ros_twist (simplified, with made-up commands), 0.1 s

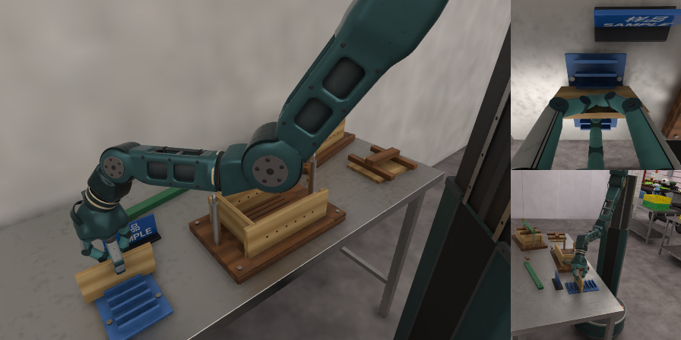R 583 -37 73, 0 0 -100, -98 -20 0, 5, tips 0 -6 149, 6 4 149, -16 10 153. Base. Camera 247 418 573, 7 -86 -51, -100 -8 -2

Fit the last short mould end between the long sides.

twist: {linear: {x: -0.001, y: 0.001, z: 0.023}, angular: {x: 0.00, y: 0.00, z: 0.00}}
gripper: {position: 0.026}
thumb: {thumb_x: 0.000, thumb_y: 0.000, thumb_z: 0.000}
index: {index_x: 0.000, index_y: 0.000, index_z: 0.000}
middle: {middle_x: 0.000, middle_y: 0.000, middle_z: 0.000}
cmd_vel: {linear: {x: 0.000, y: 0.000}, angular: {z: 0.00}}
